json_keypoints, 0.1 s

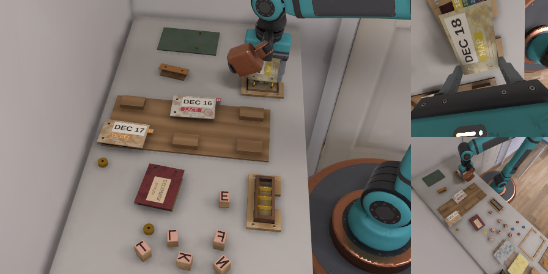R 330 -313 57, 0 0 -100, -89 46 0, 75. Camera 795 606 906, -22 -64 -73, -95 30 2
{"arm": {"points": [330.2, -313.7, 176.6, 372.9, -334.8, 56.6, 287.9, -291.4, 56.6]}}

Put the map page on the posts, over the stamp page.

{"arm": {"points": [326.1, -317.5, 165.5, 365.6, -333.3, 45.4, 286.6, -300.4, 45.6]}}
